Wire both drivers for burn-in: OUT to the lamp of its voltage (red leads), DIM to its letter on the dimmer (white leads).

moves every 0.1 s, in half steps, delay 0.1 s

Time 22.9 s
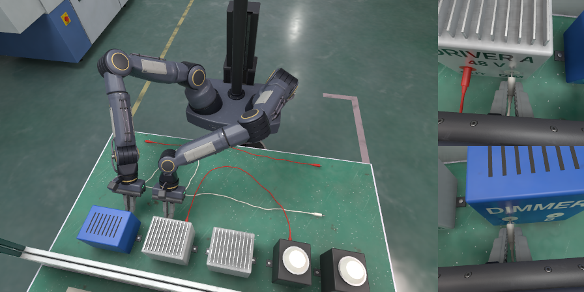C555 R409726326489582444402500519010e408632423 L447726319489582444402500519010e526657372

hold
R498498480496502502500 L500498482496500500500
R495498467494502501500 L497498468494500501500
R495498467 L497498468
R495498471494500501500 L497498470
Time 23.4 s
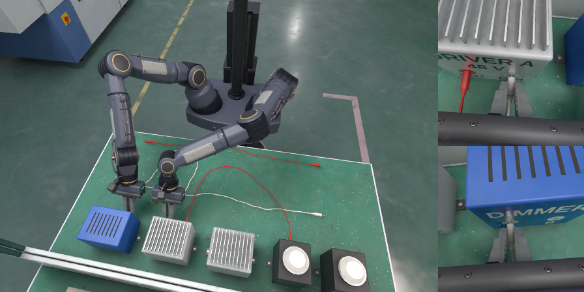C555 R409726324489582444402500520010e408634421 L446726317489582444402500519010e525659372

R496496476 L496498474494500501500
R496496478494500501500 L498498476
R499496492498500500500e494504503 L501498490496500502500
R502498504500500500500 L504498502500500502500
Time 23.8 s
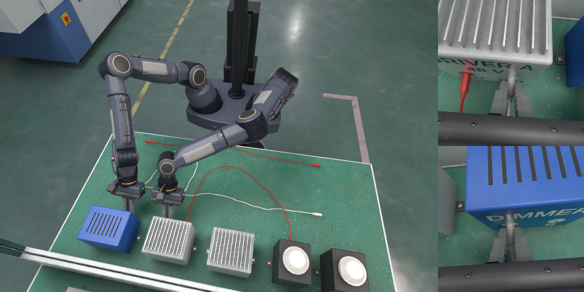C555 R408726324489582444402500520010e407634421 L446726317490582444402501519010e525659372

R503498506500500500500 L504498504
hold
R504498504 L504498502500500500500
hold
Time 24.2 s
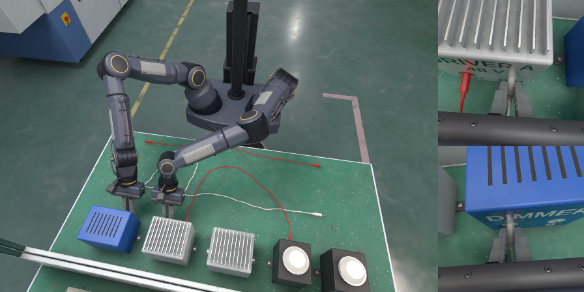C555 R408726324489582444402500519010e407634422 L446726317489582445402500519010e526658372

hold
R504498504500500500516 L504500502500500500516
hold
hold
hold
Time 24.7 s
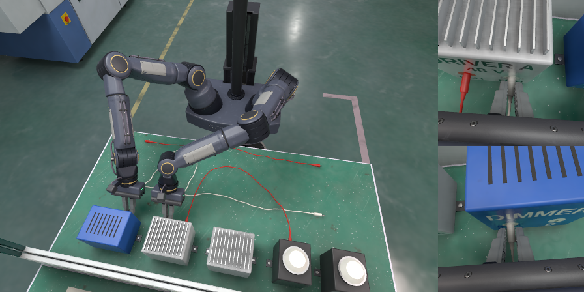C555 R409726325489582444402500519026e407633422 L446726317489582444402500520010e526658372

hold
hold
R502496504 L506494503
R505480514500502500500 L521476514
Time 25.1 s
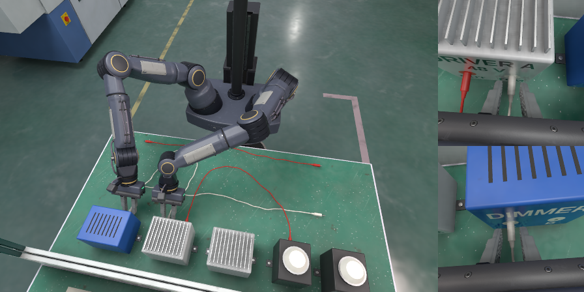C555 R409726325489582444402500520026e407633422 L447726317489583445402500519026e526657372

R508464527500506500500 L542458524
R507456533500522502500 L580452527500496500500
R505464535500536502500 L610460524500490500500
R505472533500544502500 L631472516500476500500
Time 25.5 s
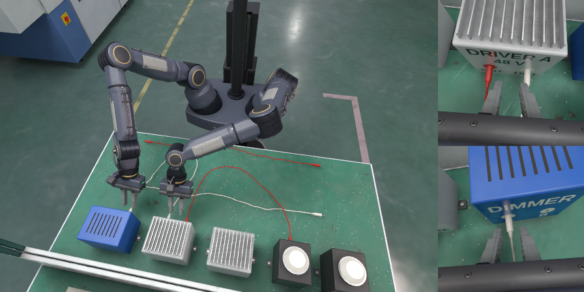C555 R410719330481582446406500533026e413624425 L461718322491582444401500516026e540646370

R503478534500546500500 L638482510500464500500
R503484534500548502500 L638490506500454498500
R503488534500548502500 L640494505500450498500e564472506
R505490533500548502500 L644496505500444498500e562476506
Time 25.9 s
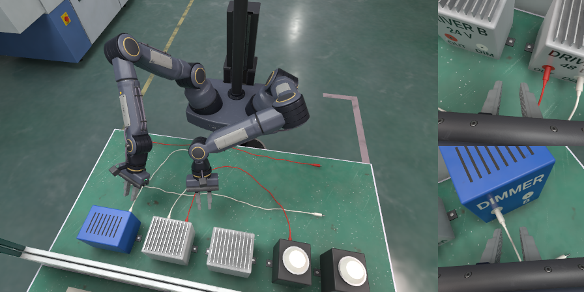C555 R410716337464582455421499562026e421618424 L488715324507582443401500488026e555637371

R505492533498546500500 L644500505500442498500e556480507
R507498535498546500500 L640502505498440498500e549482508
R505504537500548502500 L638504504498438498500
R505504535500546502500 L634506504500438500500
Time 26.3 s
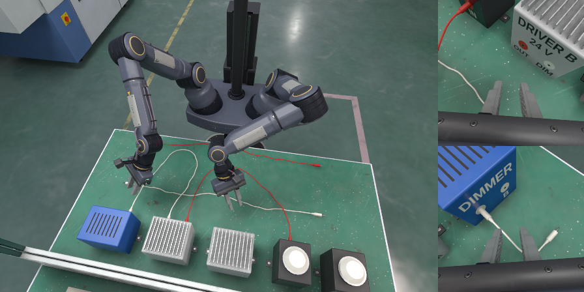C555 R411715344451581469446500584026e425617421 L517715324530581450414500449026e566633373

R505506535500546502500 L634508502500440500500
R503510536500546500500 L638510502498440498500
R503514534500546500500e506518472 L634512504498442498500
R501518534500548502500 L636514504500444498500
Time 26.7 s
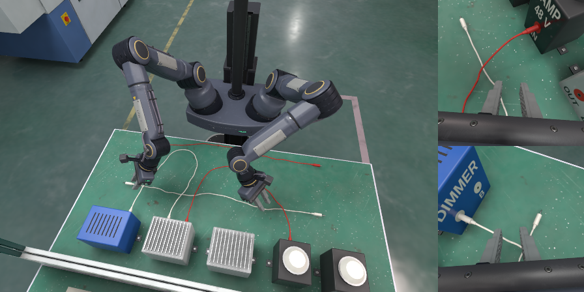C555 R411717351443581486476500597026e428619417 L544718325548581466443500418026e576631375

R499522532500546502500 L632518504500448498500e554510505
R497526530500546502500 L632522502498452498500
R494530528500544500500 L626528501498458500500
R490528521500536500500 L599528499500470500500
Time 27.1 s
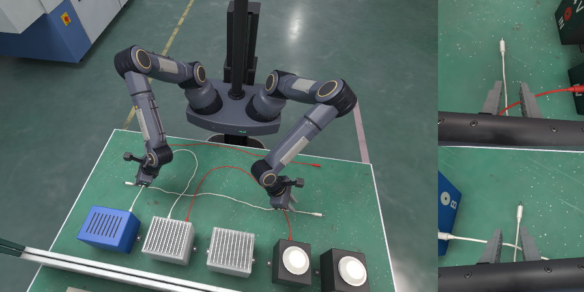C555 R411723357441581505508500600026e429624411 L571723325557580484474500403026e587632377

R489524515500524500500 L564526498500484500500
R491514507 L530516499
L512506501
R500498502
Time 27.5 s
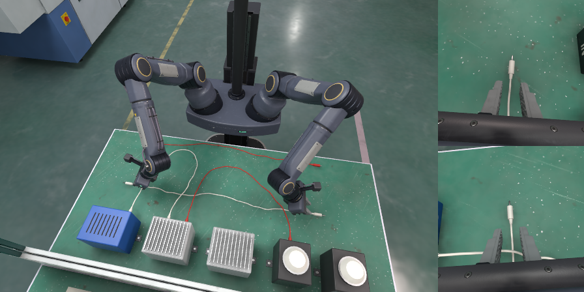C555 R409726358442580512519500598026e429626408 L580726325558581489481500402026e591634377

hold
hold
hold
L496498502
R498500500
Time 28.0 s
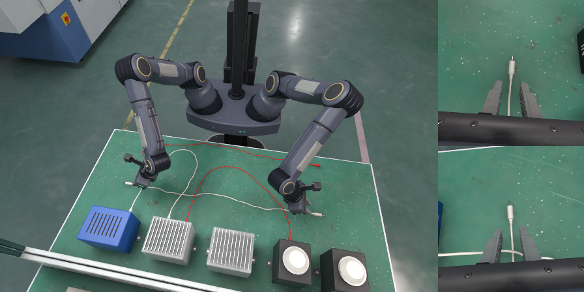C555 R409726358442580511519500598026e429626408 L580726325558580488481500402026e591634377

L496498502
hold
hold
hold
R471516509500502500500 L530516497
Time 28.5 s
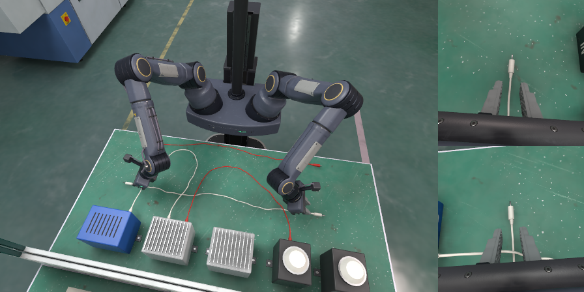C555 R409726358442580511519500598026e428626408 L579726325558580488481500402026e590634377

R442534515 L559534491
R438546517 L563548492
R457544510 L543544494
R477530506 L522530498
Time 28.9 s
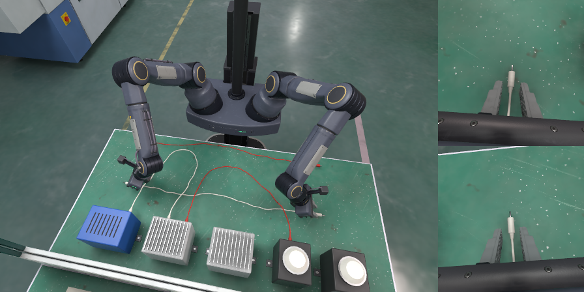C555 R399733360442580512520499598026e424631407 L589734323558581489481500402026e595638376

R491516505 L510514501
L502502502
L500500502
hold
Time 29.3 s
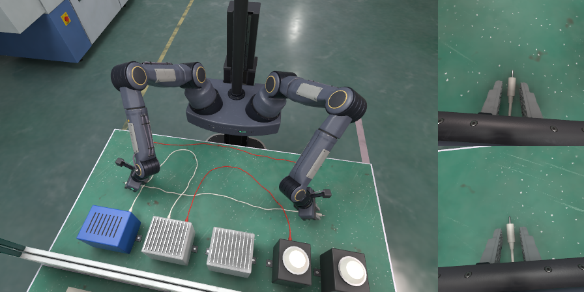C555 R397737361442581512520500598026e424632407 L591737323558580488481500402026e595639376

R500498500498500502474 L500500502500500500474
hold
R500498502500500500500
hold
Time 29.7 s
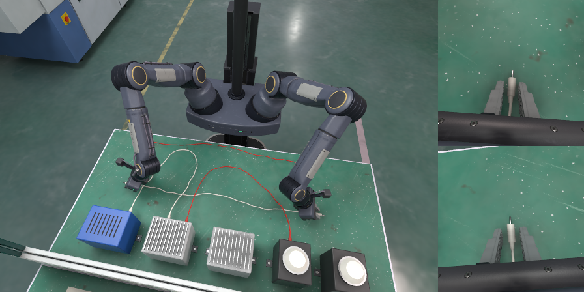C555 R397737361441580511520501598026e424632407 L591737323558580489481500402014e595639376

hold
hold
hold
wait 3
R500478500500494500500 L494470501e503490508
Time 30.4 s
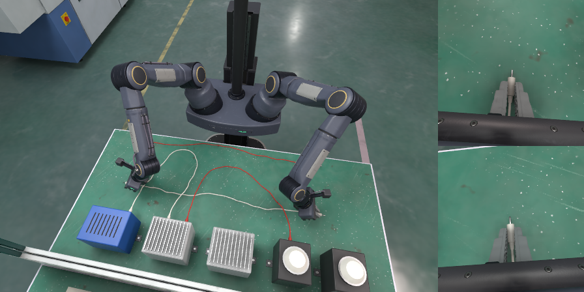C555 R397737361442580512520500598010e424632407 L591737323558580488481500402010e595639376

R500456498500484500500 L484438501500504500500e500472518
R499444494500468500500 L458410500500520500500e494452528
R497448490500456500500 L428406500500540500500
R497454488500450500500 L406418498500552500500
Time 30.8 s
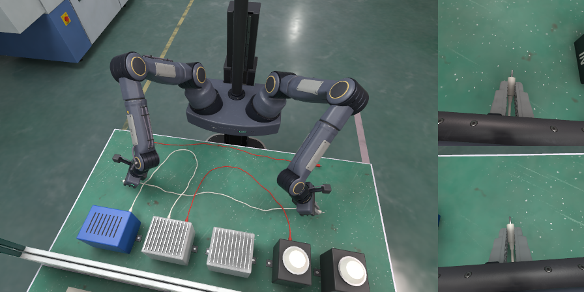C555 R397727359440580500500500600010e424624414 L583722322556581481467500406010e594630381

R497458486498448500500 L398438495500558500500
R497460484498446500500e487470551 L398458495500560500500
R496464482500448500500e486476549 L400470497498558500500
R496466480500448500500e488480545 L398478497500558500500
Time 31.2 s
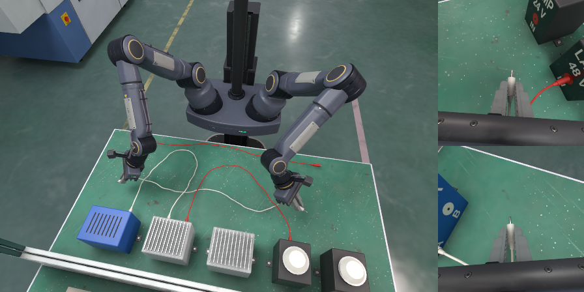C555 R396719356444580478464500593010e422617424 L562712321544580460432500426010e590624385

R496470476500446500500e490484543 L398482497500560500500
R494474473500446500500e487488537 L398490495500560500500
R493478469500448500500e485496531 L398496497500560502500
R493486465498448500500 L394502497500560502500
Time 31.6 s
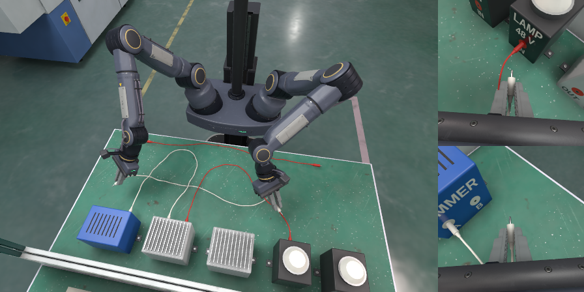C555 R395714350456580460432500573010e419615432 L541710320524580445408501461010e587623384

R493498463498446500500 L390506496500560502500
R495510465500448500500 L386514496500558500500
R495520467500448500500 L382524495500556500500e472538459
R497530468500446500500 L380544491500550502500
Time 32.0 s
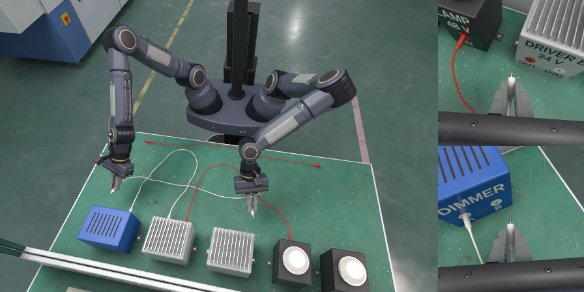C555 R394716342474580446410500543010e413619435 L517713319500581441400501502010e582629378

R497538470500450500500 L393556486500536502500
R496542476500466500500 L425562485500520502500
R498540482498482500500 L459552486498508500500
R501524490 L489530491
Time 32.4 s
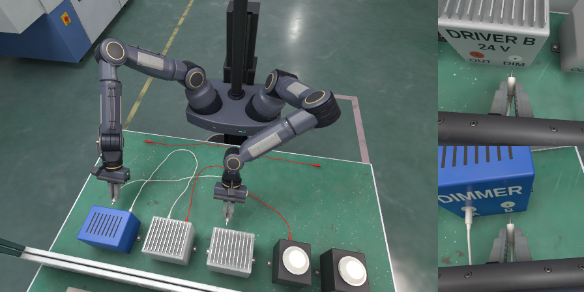C555 R392724337489580441402501520010e402631435 L501724316489580442402500519010e573639370

R502508498
hold
L504498502
hold
hold
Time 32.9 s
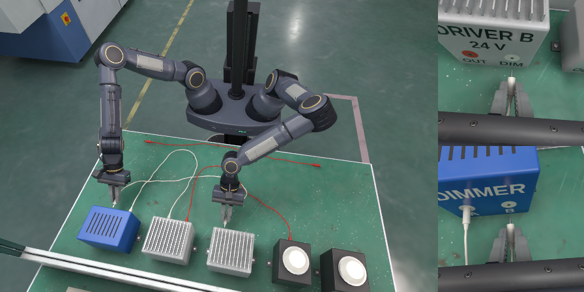C555 R392726336489580441402501519010e401632434 L500726315489580441402501519010e572640369

L504498500
L506498501
hold
hold
hold
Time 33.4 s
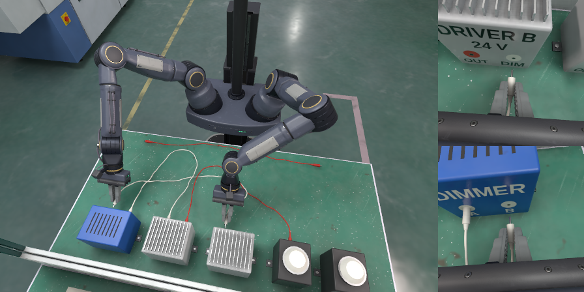C555 R392726336489580441402501519010e401632434 L501726315489580441402501519010e573640369

R499496486 L497498486
R496496474502500502500 L494498473500500502500
R497498472 L494500473
R500498480 L498498482
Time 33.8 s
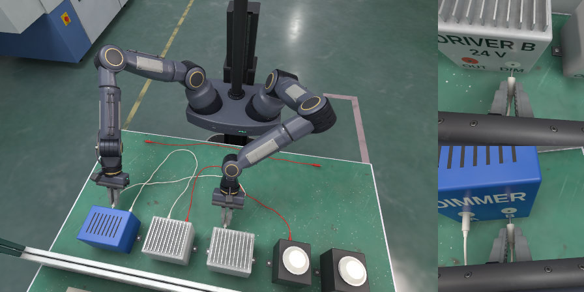C555 R392726332488581442402500519010e401634432 L500726311489580441402500519010e572641368

R499496486498500500500 L499498486
R499498488 L499498488
hold
hold
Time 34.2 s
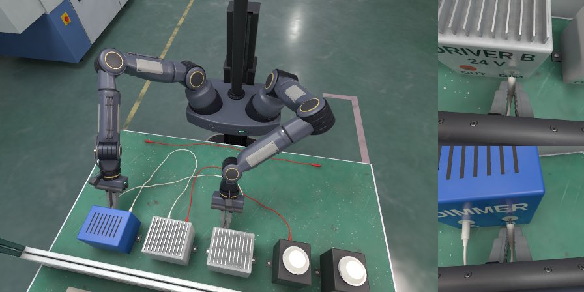C555 R391725330489581442402500519010e400636430 L500726309488580442402500519010e571642368

hold
R498496482496500502500 L498498480496500502500
R495496467494500501500 L495498465
R495496465494500501500 L495498465494500501500
R495496469 L497498468
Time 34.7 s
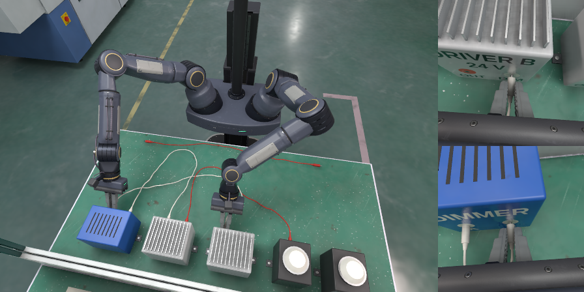C555 R391726328488580441402500519010e400638428 L499726307488580442402500519010e570644367

R496496476 L496498474
R496496478 L498498478
R499496492496500502500 L501498490498500500500
R502496504500500500500 L504500502500500500500
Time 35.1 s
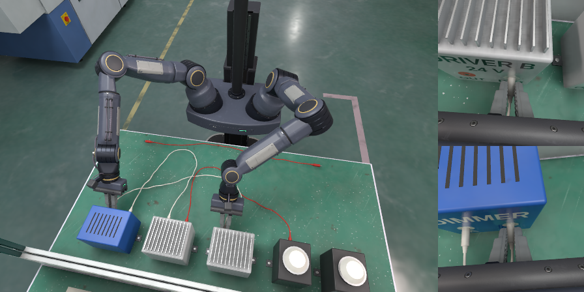C555 R391726328488581442402500519010e400638428 L499726306488580441402500519010e570644367

R503498506 L503500506500500500500
hold
hold
R504498504500500500516 L504500502500500500516
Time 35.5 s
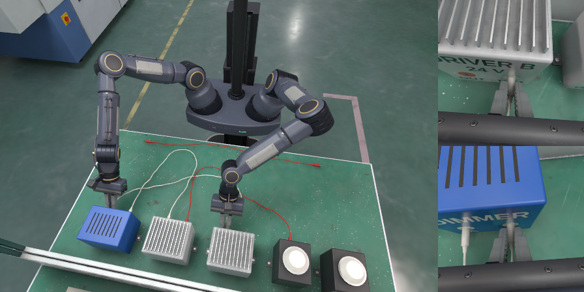C555 R391726328488581442402500519010e400637429 L499726306488580442402500519010e571643368

hold
hold
hold
R500496502
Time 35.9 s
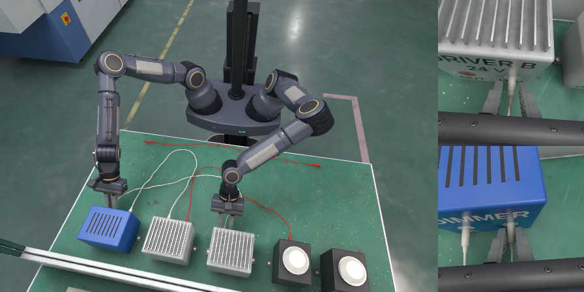C555 R391726328488581442402500519026e400637429 L499726307488580442402500519026e571643368

hold
R502494504 L503494506
R510478523 L514478523
R518460546500502500500 L530460543500498500500e534466521
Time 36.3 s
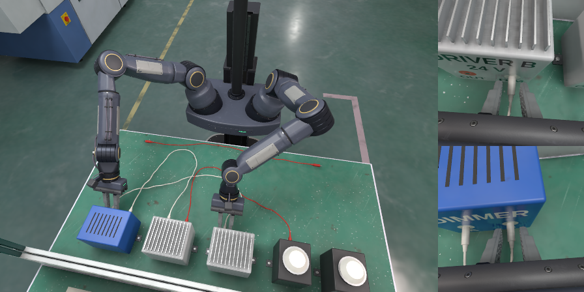C555 R391725329489581442402500519026e401635431 L500725308488581442402500519026e572641369

R529452577500512500500 L560452568500492500500
R540458596500526500500 L585460582502482500500
R544470596502538500500 L595470585502470500500
R538480588502544498500 L595482579502460500500
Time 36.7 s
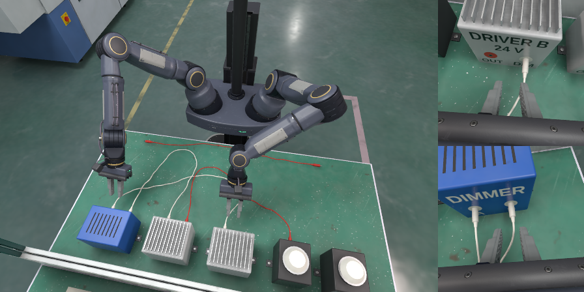C555 R397717345482581444405500531026e413617438 L512717321493581441401500511026e582629378

R535490583502550498500e572444508 L598490575502450500500
R533494585500554498500 L601494577502444502500
R533496585500556498500 L605498582502440502500
R531500585500556498500 L603502580504438500500e519476532
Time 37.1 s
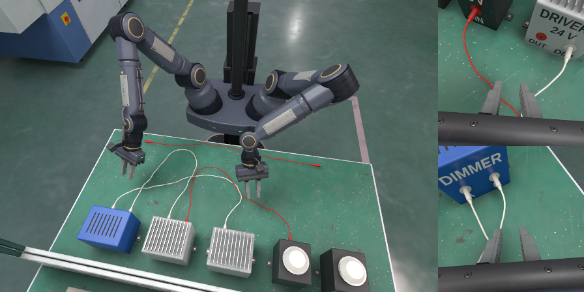C555 R404715362465581454422501562026e425607442 L532715337512581443403498476026e587621387

R531504583502558498500 L602504575504438500500e520482528
R533506583502558498500 L600506573504436500500
R533506581502556498500 L600508573502438500500
R535508583502556498500 L600512575502438500500
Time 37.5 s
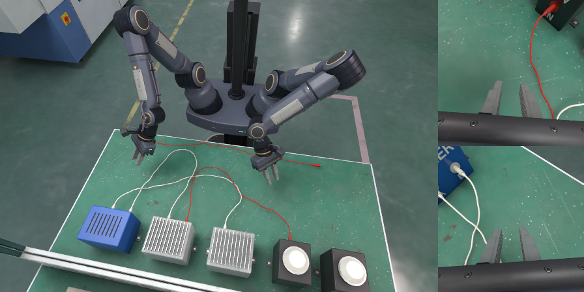C555 R410715379451582472452501588026e428605442 L553716352534582455422498438026e591616393

R536512588502558498500 L603514580504438500500
R538516592502558498500 L607518580504436502500
R539522600502558498500 L613522580502440502500
R539530604502556498500 L611528578502446500500e539494540
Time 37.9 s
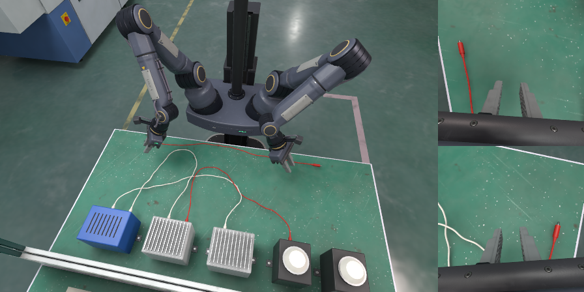C555 R417718397444583494490501600026e431605440 L574719368549584475456499410026e597613402

R528536593502546498500 L598532567502458500500
R512536565500528498500 L569532540502474500500
R503530538500516498500 L540524522502488500500
L517512508
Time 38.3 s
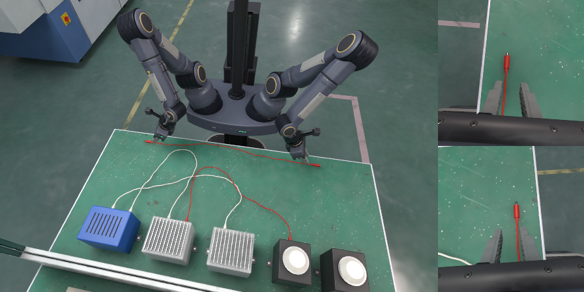C555 R422725413446584509518501598026e430607435 L592726380553584489480500402026e602613405

L504502502
hold
hold
R500500502
hold
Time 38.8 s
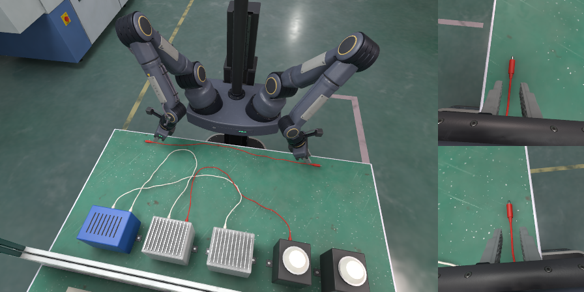C555 R422726414446584511520500598026e430607434 L593727380553584490480500402026e602614405

L498498502
L496498502
hold
hold
R494502503 L506502501
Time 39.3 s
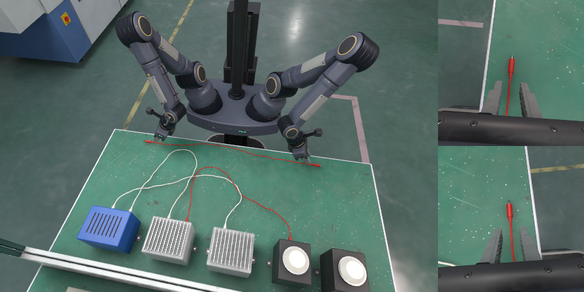C555 R422726414446584511520500598026e430607434 L592726380553584490480500402026e602614405

R469516507 L530518497
R443534513 L553536493500502500500
R441546513 L555546493
R457546508 L541544494498502500500
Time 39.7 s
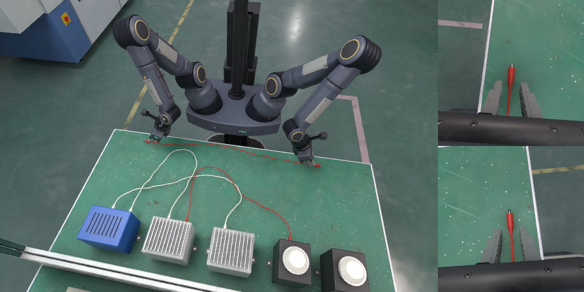C555 R413732416446584511520500598026e426610432 L600733378553584489480500402026e606617404

R478532504 L522532498
R492514503 L508514501
L502502502
R502500502
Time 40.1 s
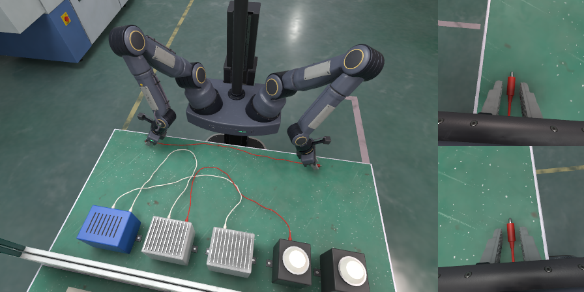C555 R410737416446584511520500598026e424614429 L603737378553584488479500402026e608620401

hold
R500500500500500500474 L500500502500500500474
hold
hold
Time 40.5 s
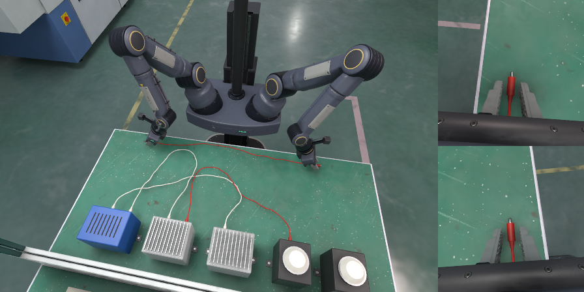C555 R410737416446584511520500598024e424614428 L603737378553584488479500402026e608620401

hold
L500500498
L500500500500500500500
hold
hold
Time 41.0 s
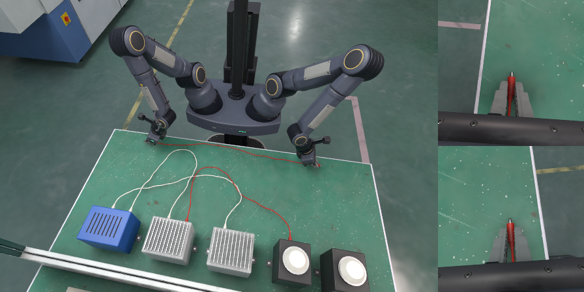C555 R410737416446584511520500598010e424614428 L603737378553584489479500402010e608620401

hold
hold
R500500502
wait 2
R508468497 L500476498
R520436484500498500500 L501450490500502500500
R546418460500490500500 L502424474500514500500
R570418436500480500500 L500416454500528500500
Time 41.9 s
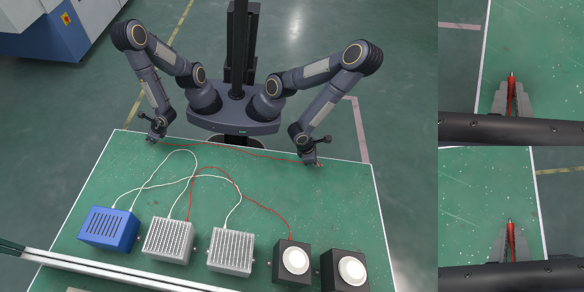C555 R413729414446584510519500598010e429607437 L603731377553584488478500403010e605613409

R588432417500470500500 L500424436500540500500
R592448410500462500500 L499440426500544500500
R601460403500454500500 L499452422500548500500
R603466403500450500500 L497462421498548500500
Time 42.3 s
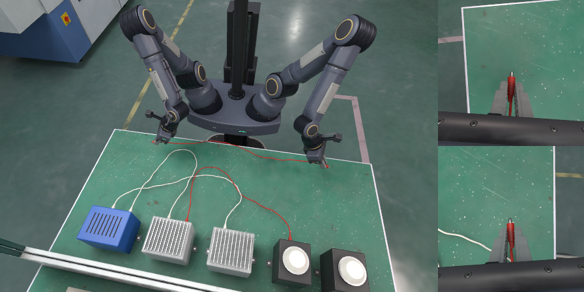C555 R431715397445583498496500600010e435605435 L603716363548584474452500412010e601606420

R603474401500448500500 L497472423498548500500
R605480399498446498500 L497478425498548500500e512504501
R605486399498442498500e523518446 L497484425500548500500e516510495
R607490399498442500500 L494488427500548500500
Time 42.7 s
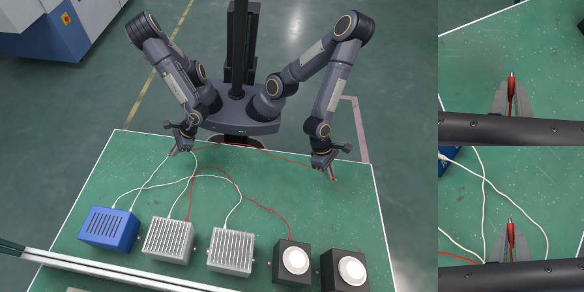C555 R452711376450584478460500592010e441607425 L603711347536584459426500433010e603606421

R607494399500442500500 L493492425500550500500
R610496397500442500500 L495494425498550500500
R608500397498442498500 L495498425498548500500
R605504399498444498500 L492502427498548500500
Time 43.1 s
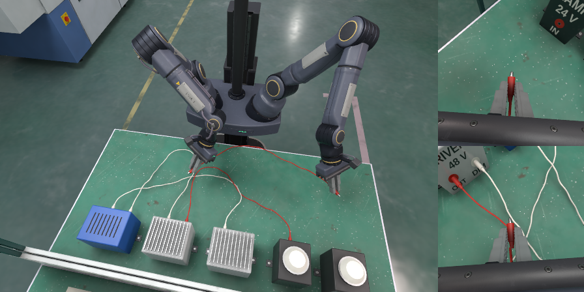C555 R475710355462584461427499568010e448613413 L602710331520584450407500462010e607610417

R605510401498446498500 L493506425500548500500
R603514401498450500500 L493512423500548500500
R603520399498454500500e538562433 L492520415500548500500
R599526402498462498500e542570433 L492530415498546500500
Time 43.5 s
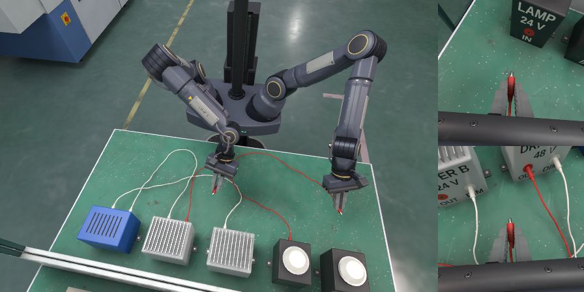C555 R497712334479584450407499537010e456623401 L600712315502584446400499495010e617622409

R591538404498472498500e552580436 L491542417498536498500
R580548409498482498500 L493552425498526498500
R552552430 L493548445
R526548452498498500500 L495540467498506500500
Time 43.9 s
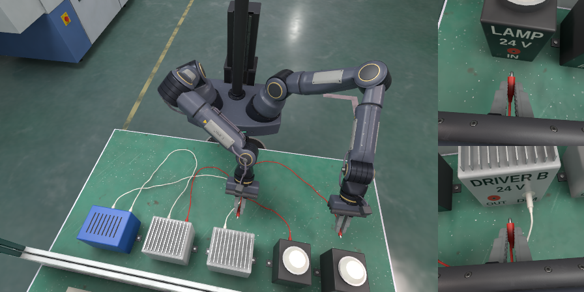C555 R516721315489584447402500520010e467639389 L599722298490584447402500518010e624641397

R506528478 L495520488
hold
hold
hold
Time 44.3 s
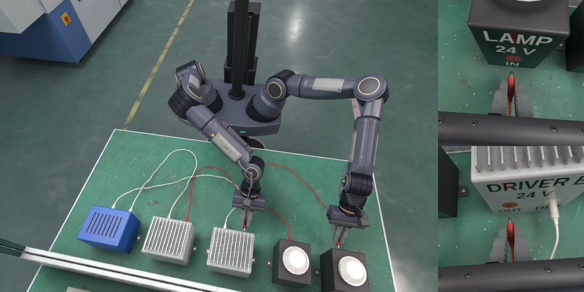C555 R518726311489584446402500519010e469642387 L599726295489584446402500519010e624643395

R498500502
hold
hold
L498496504
hold
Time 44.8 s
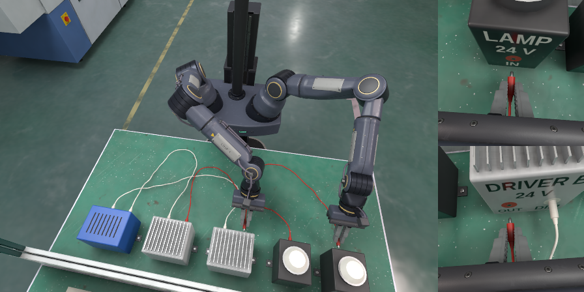C555 R518726311489584446402500519010e469642387 L599726295489584446402500519010e623643395

hold
hold
R493498487 L495496488
R490498473 L492496473
R491498471 L493498471
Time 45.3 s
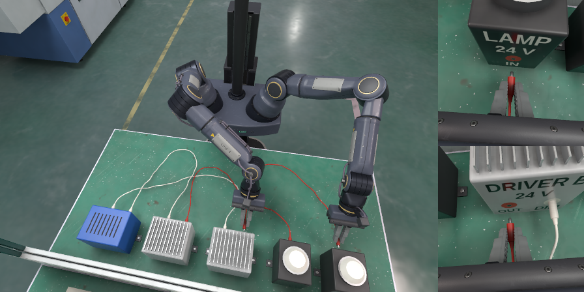C555 R517726309489584446402500519010e470644387 L598726293489584446402500519010e623645393

R496498482 L496498482
R497496488 L497496488
R495498490498500500500 L495496490
R495498490 L497498490
